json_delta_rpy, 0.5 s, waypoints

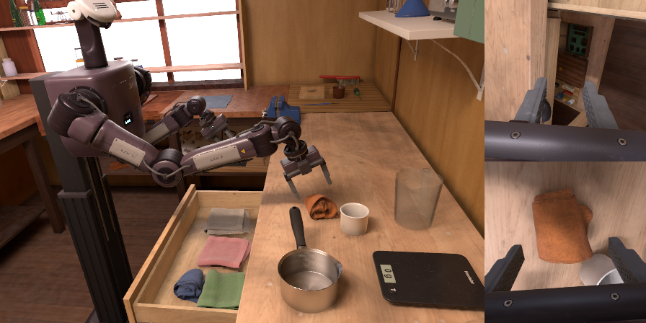R 732 -130 972, 35 9 -93, 91 22 36, 94. L 421 231 970, 58 0 -82, -82 1 -58, 40. Base. Camera 678 -1106 1514, -14 90 -42, 99 12 -7

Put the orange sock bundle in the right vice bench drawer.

{"right": {"position": {"x": 21.3, "y": 4.7, "z": -61.8}, "rotation": {"roll": -1.3, "pitch": 5.1, "yaw": 0.9}}, "left": {"position": {"x": -0.2, "y": -0.3, "z": 0.0}, "rotation": {"roll": 0.0, "pitch": -0.1, "yaw": 0.0}}}
